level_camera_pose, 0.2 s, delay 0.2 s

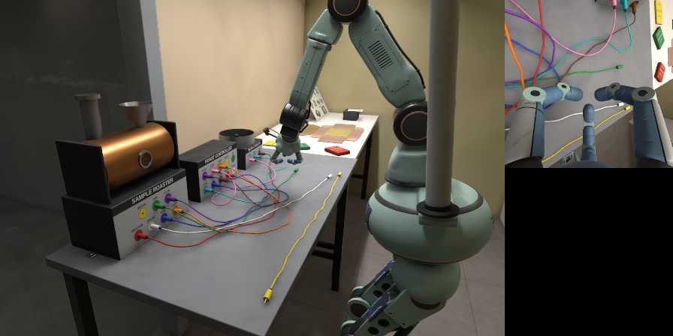R 118 400 1205, -4 78 62, 87 -27 40, 20, tips 0 -18 133, 16 9 132, -16 9 133. Base. Camera 534, 0 34 94, 100 1 0
R530600551496578562587473540020t500500500i500500500m500500500 B500500500

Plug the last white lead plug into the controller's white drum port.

R547605561514579559595473513021
